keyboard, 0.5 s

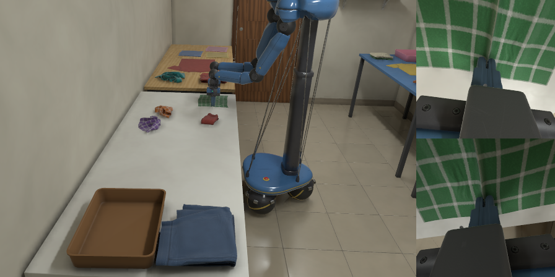R 63 936 2599, 0 100 0, -100 0 4, 2. L 53 936 2392, 0 100 0, 100 0 -6, 2. Base. Camera 950, 1 45 89, 100 -2 0

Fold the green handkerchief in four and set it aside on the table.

R> d1 r45 j1 x2 L> r44 s1 i1 j1 x2
